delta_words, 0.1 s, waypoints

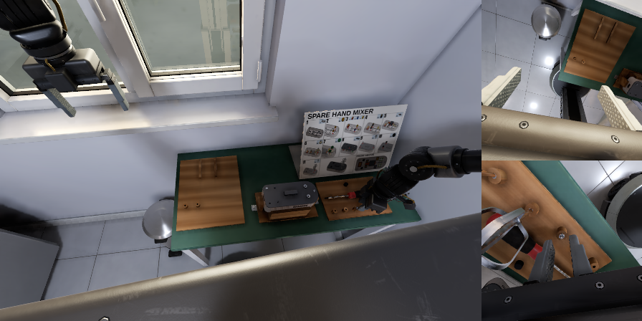R 468 735 279, 0 100 0, -40 0 -92, 23. L -334 319 358, 0 100 0, 98 0 18, 110. Base. Camera 801, 0 84 55, 100 0 0

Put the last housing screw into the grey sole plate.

R down 28 L away 1 B500500500
